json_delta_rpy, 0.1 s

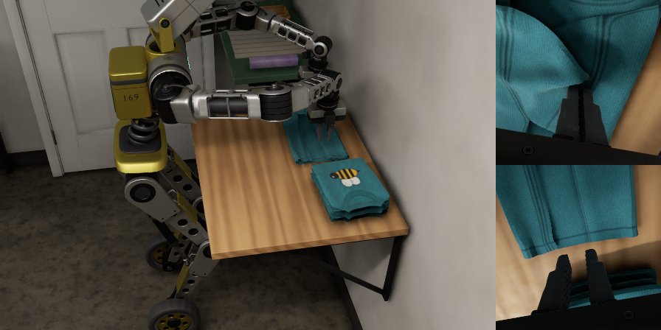R 517 -160 92, 0 0 -100, 100 0 0, 18. L 549 148 41, -16 0 -99, 99 0 -16, 3. Base. Camera 36 -1584 1186, 13 76 -63, 99 -17 0

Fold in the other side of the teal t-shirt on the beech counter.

{"left": {"position": {"x": 0.5, "y": 1.1, "z": -3.1}, "rotation": {"roll": 0.1, "pitch": 1.9, "yaw": 0.0}}}
